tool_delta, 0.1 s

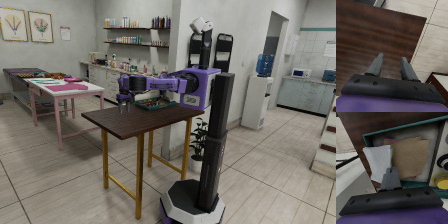R 0 498 2047, 12 96 26, -65 27 -71, 3. L -278 456 1374, 0 100 0, -70 0 -72, 49. Base. Camera 579, 2 31 95, 100 -7 0

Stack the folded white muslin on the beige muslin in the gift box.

R500522506501500500497 L500500500500500500500
